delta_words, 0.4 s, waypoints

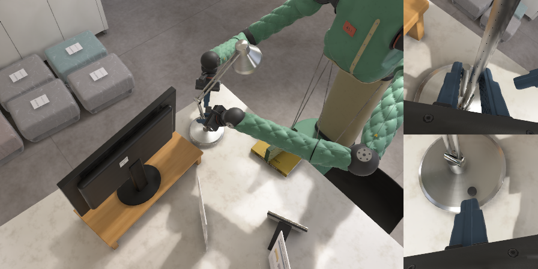R -7 1417 1081, -10 76 -64, -99 0 16, 0. L -30 1375 976, -67 60 44, 47 -12 88, 23. Camera 1498, -2 84 54, 100 2 0

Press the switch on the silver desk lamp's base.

R left 1 down 5 near 6 L right 0 tipnear 1 close 6
